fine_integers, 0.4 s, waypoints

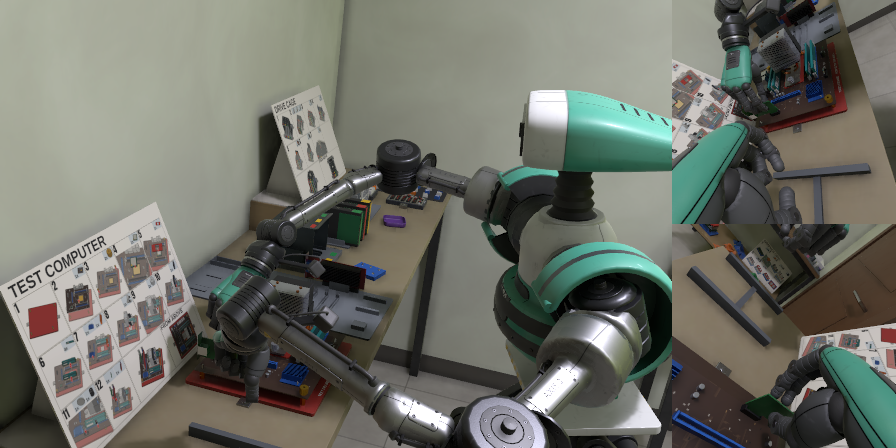R 595 -34 904, 23 7 -97, 29 95 14, 12, tips 15 33 124, 24 61 125, 8 61 126, -10 39 62, -21 39 56. L 526 195 966, 0 0 -100, -18 98 0, 8, tips 17 -31 106, 18 -64 108, 6 -44 74, -10 -40 66, -22 -39 60. Base. Camera 435 1057 1565, -1 -94 -35, -99 -3 10
59496,-3415,90396,4501,28810,1595,1249,1510,3346,12403,2447,6075,12512,767,6114,12557,-983,3947,6165,-2093,3859,5554,52615,19488,96584,2788,-31240,25,831,1744,-3051,10645,1782,-6404,10765,629,-4359,7406,-979,-4033,6605,-2168,-3892,5990,0,0,0

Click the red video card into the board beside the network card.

59518,-3412,90747,4501,28812,1595,1345,1516,3253,12453,2347,6092,12508,688,6146,12557,-981,3919,6507,-2127,3854,5871,52613,19498,96573,2787,-31240,24,830,1687,-3013,10649,1775,-6414,10797,625,-4390,7366,-984,-4046,6560,-2145,-3936,5952,8,7,-2
